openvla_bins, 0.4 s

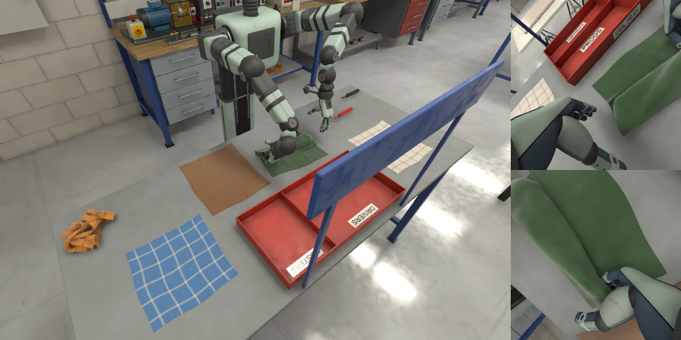R 52 -92 1095, -46 -46 76, 13 81 57, 40, tips 13 13 105, 17 65 106, 3 66 105, -10 66 102. L 270 -216 1153, -31 43 85, -52 -82 23, 81, tips 12 11 103, 17 -88 105, 4 -90 106, -11 -90 102. Base. Camera 770, -1 -69 -72

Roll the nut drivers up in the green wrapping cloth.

128 128 128 128 128 128 127 128 128 128 128 129 127 128 128 128 128 128 128 106 141 117 87 147 108 255 128 128 128 128 128 128 128 128 128 128 128 128 128 128 128
